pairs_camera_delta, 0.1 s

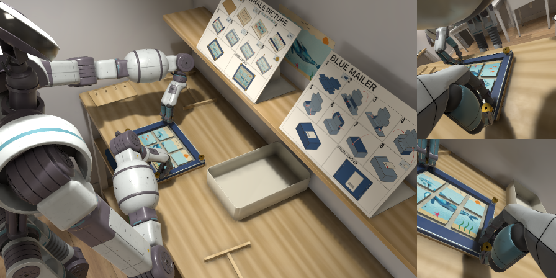R -207 138 1726, -6 73 69, 91 -25 34, 14, tips 21 41 153, 34 75 154, 9 76 154. L -176 -104 1986, -4 74 68, 31 -63 71, 13, tips 22 -42 152, 34 -76 154, 9 -75 153. Base. Camera 1342, 5 -73 -68

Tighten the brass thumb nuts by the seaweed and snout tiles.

R: position x=+0 y=+0 z=-1 rotation rx=-0.3 ry=+0.1 rz=-0.3 grip=-13 thumb thumb_x=+4 thumb_y=+17 thumb_z=-6 index index_x=-2 index_y=-8 index_z=-3 middle middle_x=+0 middle_y=-9 middle_z=-3 | L: position x=+0 y=-1 z=-1 rotation rx=+0.4 ry=-0.3 rz=+0.1 grip=-13 thumb thumb_x=+0 thumb_y=-22 thumb_z=-8 index index_x=-3 index_y=+13 index_z=-5 middle middle_x=+0 middle_y=+11 middle_z=-5 | base forward=+0 left=+0 turn_left=+0.0
